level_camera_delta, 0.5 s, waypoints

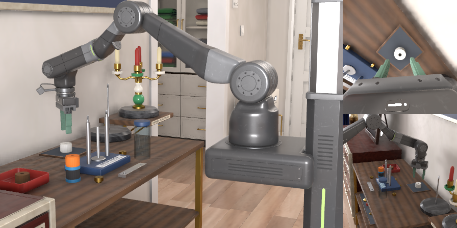R -382 383 1814, 0 100 -1, -43 1 90, 57. Base. Camera 476, 0 18 98, 100 0 0

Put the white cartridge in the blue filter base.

R496561498500499499500 B500500500
